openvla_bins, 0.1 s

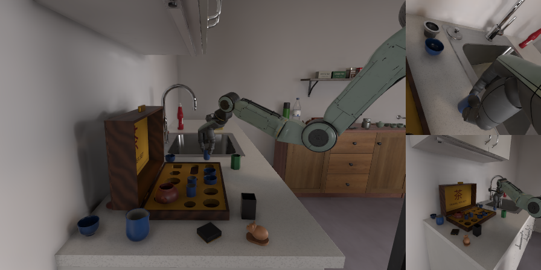R 19 72 981, 0 97 23, -59 -19 79, 11, tips 20 35 148, 21 78 150, 8 52 78, -14 49 70. Base. Camera 354, 0 -97 -23

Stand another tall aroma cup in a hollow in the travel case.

126 117 118 128 128 128 0 128 128 128 128 128 128 128 128 128 128 128 128 128 128 128
